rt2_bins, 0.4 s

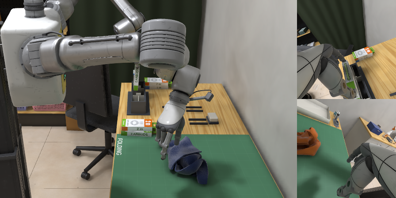R 445 -338 1014, -1 0 -100, -72 -70 1, 53, tips 11 4 134, 16 99 135, 7 47 80, -11 44 71. L 487 390 1047, 27 -4 -96, -13 -99 1, 55, tips 11 -2 134, 17 -98 135, 7 -47 74, -11 -44 65. Base. Camera 143 -1241 1636, 22 88 -43, 97 -23 2

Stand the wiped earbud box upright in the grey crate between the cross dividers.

0 128 128 128 128 128 128 125 128 128 128 128 128 128 128 128 128 128 128 128 131 128 117 128 128 128 157 128 128 128 128 128 129 128 128 128 128 128 128 128 128 128
